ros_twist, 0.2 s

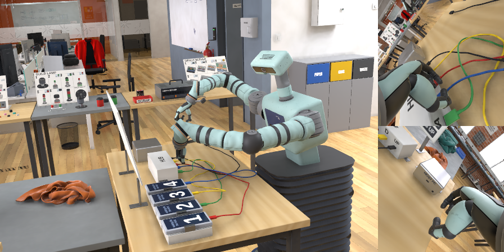R 498 -331 130, 0 1 -100, 100 0 0, 14, tips 14 21 90, 14 58 91, 6 36 62. L 613 35 56, 0 6 -100, 1 100 6, 5, tips 14 -26 90, 15 -53 92, 5 -36 62. Base. Camera 1010 1603 696, -26 -92 -28, -96 28 -5

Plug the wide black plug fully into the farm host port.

right_twist: {linear: {x: -0.007, y: 0.051, z: -0.030}, angular: {x: -0.01, y: -0.01, z: 0.20}}
right_gripper: {position: 0.015}
right_thumb: {thumb_x: 0.000, thumb_y: 0.000, thumb_z: 0.000}
right_index: {index_x: 0.001, index_y: 0.005, index_z: 0.000}
right_middle: {middle_x: 0.000, middle_y: 0.000, middle_z: 0.000}
left_twist: {linear: {x: -0.057, y: 0.003, z: 0.093}, angular: {x: 0.00, y: 0.00, z: 0.00}}
left_gripper: {position: 0.006}
left_thumb: {thumb_x: 0.000, thumb_y: 0.000, thumb_z: 0.000}
left_index: {index_x: 0.000, index_y: 0.000, index_z: 0.000}
left_middle: {middle_x: 0.000, middle_y: 0.000, middle_z: 0.000}
cmd_vel: {linear: {x: 0.000, y: 0.000}, angular: {z: 0.00}}
